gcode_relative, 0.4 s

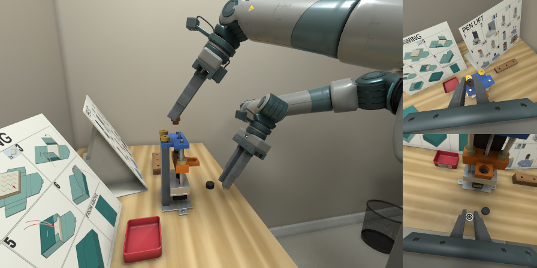R 597 -253 52, 50 -2 -87, -4 -100 0, 22. L 753 -249 266, 52 -19 -83, -35 -94 -1, 22. Base. Camera 836 242 358, -29 -92 -28, -96 29 4

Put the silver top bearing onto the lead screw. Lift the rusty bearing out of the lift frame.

T1 G91 G1 X28.1 Y-5.5 Z86.8 A0.0 B0.0 C0.0 S0.1
T2 G91 G1 X44.8 Y79.9 Z4.2 A0.0 B0.1 C-8.9 S0.0
